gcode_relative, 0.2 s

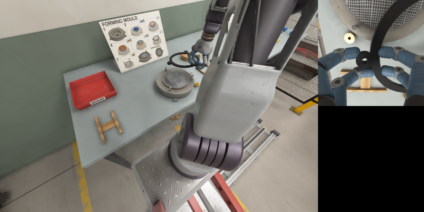R 633 -343 106, 2 6 -100, 100 8 3, 25, tips 18 -23 130, 18 18 130, -18 24 129, -18 -1 127. Base. Camera 284 151 490, 48 -31 -82, -54 -84 0

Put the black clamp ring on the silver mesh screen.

G91 G1 X-4.0 Y10.2 Z-0.8 A-0.5 B-0.4 C7.8 S11.0
